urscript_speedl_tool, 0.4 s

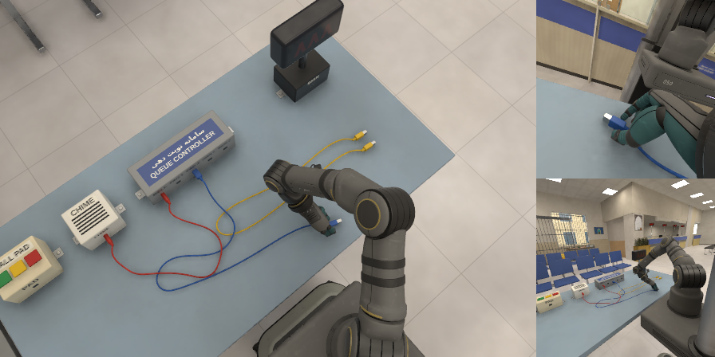R 161 1168 307, 45 89 9, 37 -9 -92, 11, tips 12 23 104, 13 57 106, 5 36 62. Base. Camera 1183, 0 94 35, 100 0 0

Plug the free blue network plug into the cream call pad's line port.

speedl(in_tool([0.000, 0.000, 0.000, 0.00, 0.00, 0.00]), a=5)
rq_move(243)
set_thumb([0.001, 0.012, 0.001])
set_index([0.000, -0.017, 0.000])
set_middle([0.000, 0.000, 0.000])
set_base([0.000, 0.000, 0.000])
